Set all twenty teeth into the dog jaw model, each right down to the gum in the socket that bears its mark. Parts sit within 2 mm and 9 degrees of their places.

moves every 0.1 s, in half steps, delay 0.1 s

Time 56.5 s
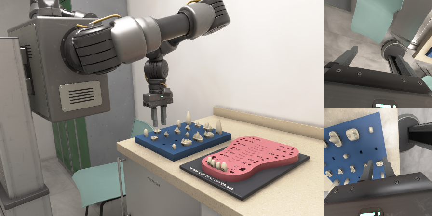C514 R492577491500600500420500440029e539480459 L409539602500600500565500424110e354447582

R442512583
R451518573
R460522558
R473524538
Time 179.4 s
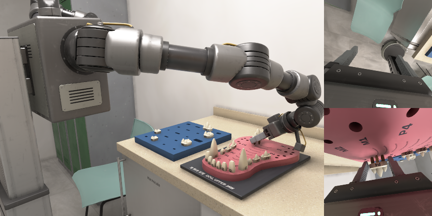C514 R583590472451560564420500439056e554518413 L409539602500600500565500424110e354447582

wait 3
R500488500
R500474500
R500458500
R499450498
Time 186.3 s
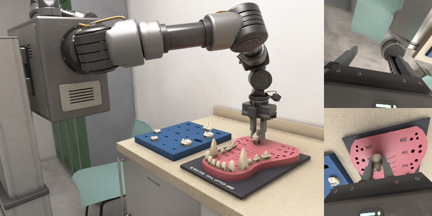C514 R584588471500600499561499421025e554493423 L409539602500600500565500424110e354447582

R496454500503498501500
R473460507503490501500
R446476512500480500500
R433492515498474501500
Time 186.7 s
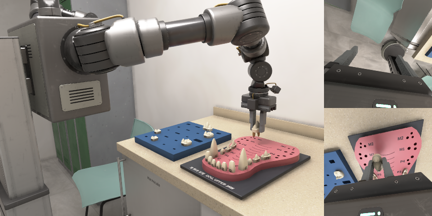C514 R582581471500600501563500422025e554488421 L409539602500600500565500424110e354447582

R433504515500472500500
R445522514501472502500
R463534509501474502500
R480534504500484500500
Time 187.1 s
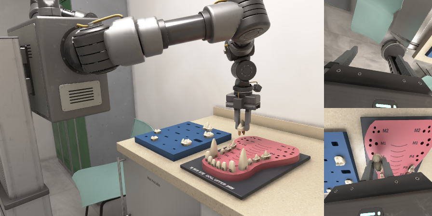C514 R568582474500600500578500437025e554488421 L409539602500600500565500424110e354447582

R492526501500492500500
R498514501
hold
hold
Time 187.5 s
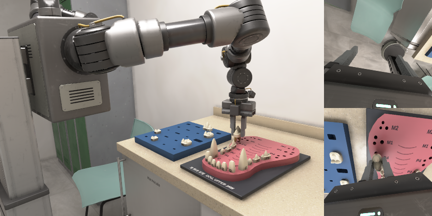C514 R566587475500600500581500442025e554490421 L410539602500600500565500424110e354447582

hold
R501502497
R503506497
R501512497
R499516498
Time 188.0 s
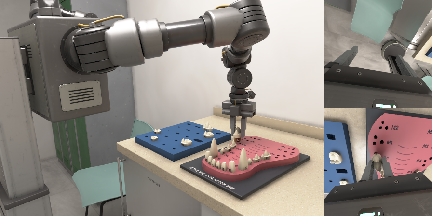C514 R567587475500600500581500442025e554490421 L409539602500600500565500424110e354447582

R500520500
R500522500
R500522500
R500518500
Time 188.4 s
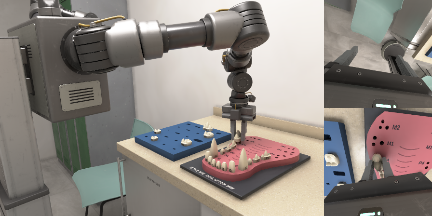C514 R567591475500600500581500442025e554493422 L409539602500600500565500424110e354447582

R500510500
hold
hold
R499500498500500500510
hold
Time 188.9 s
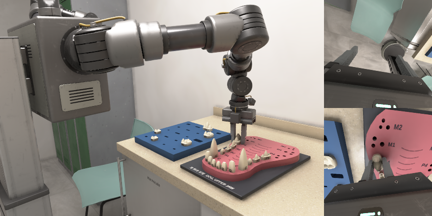C514 R567594475500600500581500442025e554495422 L409539602500600500565500424110e354447582

hold
hold
R500500500
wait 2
R500488500
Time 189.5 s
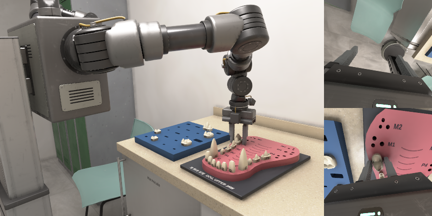C514 R567594474500600500581500442035e555495422 L409539602500600500565500424110e354447582

R500474500
R500456500
R498450501500502500500e496464495
R496452510500514500500
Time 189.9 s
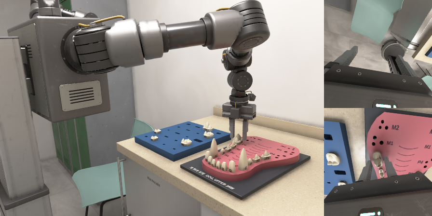C514 R567586475500600500581500441035e554490421 L409539602500600500565500424110e354447582

R491464519500524500500
R488476529500532500500
R485482532500538500500
R484486535500540500500
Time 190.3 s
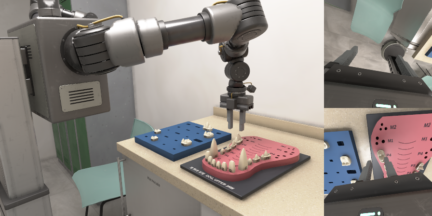C514 R565581479500600500570500428035e554487423 L409539602500600500565500424110e354447582

R484488535500538500505
R485490537500538500500
R485492537500540500500
R485494537500540500500
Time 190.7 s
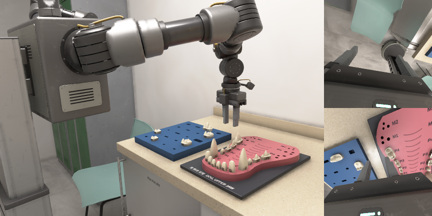C514 R561578487500600500544500410040e552488430 L409539602500600500565500424110e354447582

R485494537500540500500
R483494537500538500500e490492537
R483496537500538500500e487486540
R484496539500540500500e486488539
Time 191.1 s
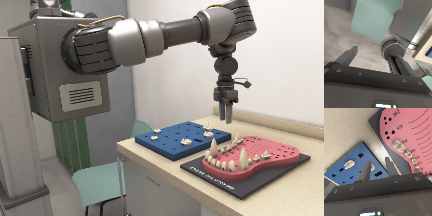C514 R558577493500600500522500402040e551488435 L410539602500600500565500424110e354447582

R483496537500540500500
R485496537500538500500
R485498537500538500500e487500536
R485500537500538500500e484492535
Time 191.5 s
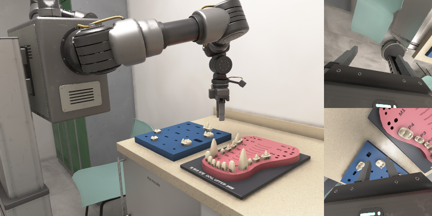C514 R555577501500600500494500400040e548487443 L409539602500600500565500424110e354447582

R483500537500540500500e483496537
R483502537500540500500
R484502539500540500500
R485504537500538500500
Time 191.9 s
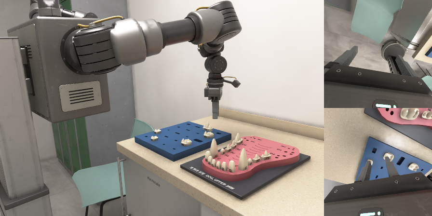C514 R552577510500600500464500407040e544488452 L409539602500600500565500424110e354447582

R485506537500538500500e484508533
R484510535500538500500e480498535
R484510535502538499500
R484514535502540499500
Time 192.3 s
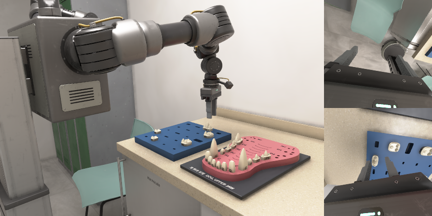C514 R549579516500600500443500418040e541488458 L410539602500600500565500424110e354447582

R487520531500540500500
R490526524500536500500
R494526516500530500500
R497518508500518500500
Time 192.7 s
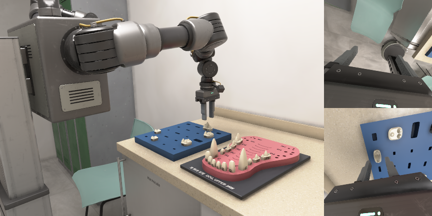C514 R546583522500600500423500436040e538493464 L409539602500600500565500424110e354447582

hold
hold
hold
R503520501
R503540501
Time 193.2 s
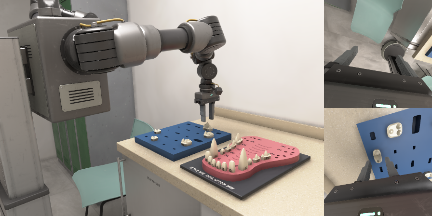C514 R546584522500600500420500440040e537495465 L409539602500600500565500424110e354447582

R501552502
R500546500
R500534500
R500518500
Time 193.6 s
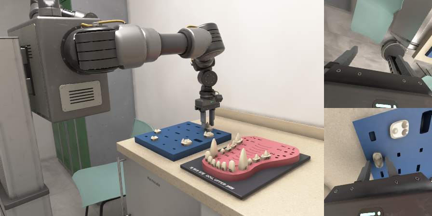C514 R546593523500600500420500440040e536501467 L409539602500600500565500424110e354447582

hold
R499502498
hold
R500500500500502500460
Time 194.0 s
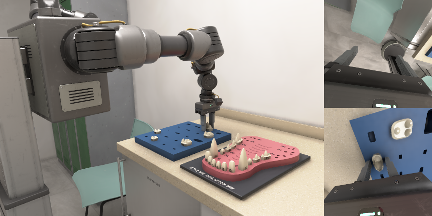C514 R546595523500600500420500440040e536503467 L409539602500600500565500424110e354447582

hold
R500500500500500500500
hold
hold
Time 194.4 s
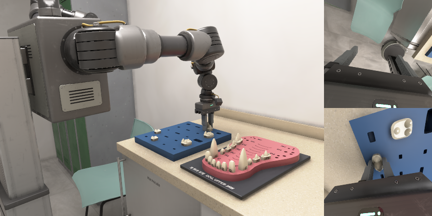C514 R546596523500600500420500440025e536503467 L409539602500600500565500424110e354447582

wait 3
R500490500
R500478500
R500462500
R501452497500498500500
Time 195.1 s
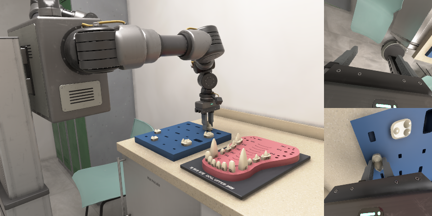C514 R546593523500600500420500440025e537500467 L409539602500600500565500424110e354447582

R507446486500488500500
R515444468500476500500
R530448444500468500500e532446441
R541458422500464500500
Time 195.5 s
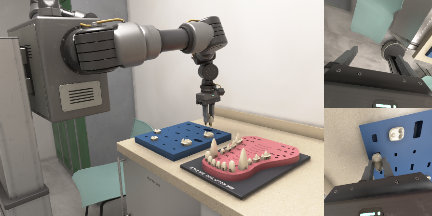C514 R548582519501600500427500432025e541492460 L409539602500600500565500424110e354447582

R548470408500464500500
R549478405501464502500
R552486407498464501500
R550490407498464501500
